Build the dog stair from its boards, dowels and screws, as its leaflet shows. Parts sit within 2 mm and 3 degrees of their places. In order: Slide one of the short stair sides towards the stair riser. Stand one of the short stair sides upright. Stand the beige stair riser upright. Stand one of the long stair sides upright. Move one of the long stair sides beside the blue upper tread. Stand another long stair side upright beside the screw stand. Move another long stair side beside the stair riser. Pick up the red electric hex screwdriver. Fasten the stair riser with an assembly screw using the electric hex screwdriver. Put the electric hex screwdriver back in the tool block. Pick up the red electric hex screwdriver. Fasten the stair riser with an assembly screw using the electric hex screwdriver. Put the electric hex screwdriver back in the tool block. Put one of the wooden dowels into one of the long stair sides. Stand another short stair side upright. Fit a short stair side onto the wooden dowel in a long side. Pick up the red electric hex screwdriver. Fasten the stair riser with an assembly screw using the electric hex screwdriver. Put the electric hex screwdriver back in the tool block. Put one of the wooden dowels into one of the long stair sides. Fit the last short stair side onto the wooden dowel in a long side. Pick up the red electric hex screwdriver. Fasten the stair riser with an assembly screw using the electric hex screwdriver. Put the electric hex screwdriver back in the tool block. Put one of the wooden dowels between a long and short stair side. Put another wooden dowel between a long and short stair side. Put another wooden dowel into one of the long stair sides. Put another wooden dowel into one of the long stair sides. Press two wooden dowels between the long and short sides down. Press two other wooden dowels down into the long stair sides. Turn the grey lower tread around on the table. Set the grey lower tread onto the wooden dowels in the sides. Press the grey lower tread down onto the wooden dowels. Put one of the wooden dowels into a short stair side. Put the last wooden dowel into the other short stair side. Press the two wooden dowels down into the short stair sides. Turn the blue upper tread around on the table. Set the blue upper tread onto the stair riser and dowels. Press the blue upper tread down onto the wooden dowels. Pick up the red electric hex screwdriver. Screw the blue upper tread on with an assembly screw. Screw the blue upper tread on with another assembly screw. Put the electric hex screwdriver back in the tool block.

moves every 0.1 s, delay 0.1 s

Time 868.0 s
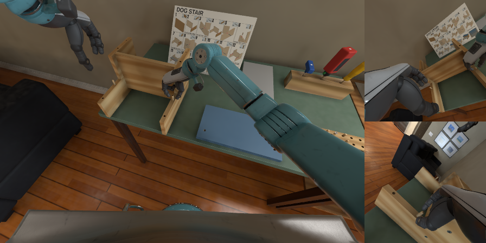C556 R495610357496600502404495529011t515528625i515565625m506544574e564574296 L445557341500600498500498400059t516491624i521417625m504417625e393548286

R500476500
R500472500
R500474500
R500481500
R500491500
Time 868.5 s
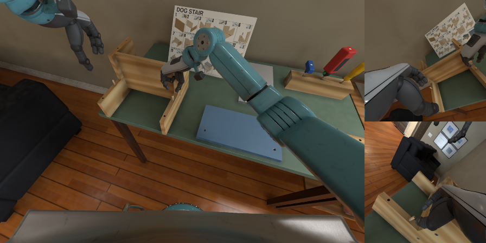C556 R495598357495600502405495529011t515528625i515565625m506543574e565570299 L445557341500600498500498400059t516491624i521417625m504417625e393548286

R500497500
hold
hold
R515501496500506500500
R530502493500512500500
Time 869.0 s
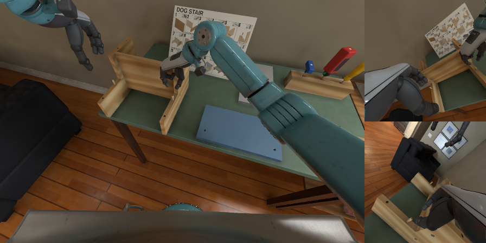C556 R495596356495600502405495530011t515528625i515565625m506543574e565569299 L445557341500600498500498400059t516491624i521417625m504417625e393548286

R542504489500517500500
R546504488499519500500
R548504487499519500500
R549503487499519500500
R550504487499520500500
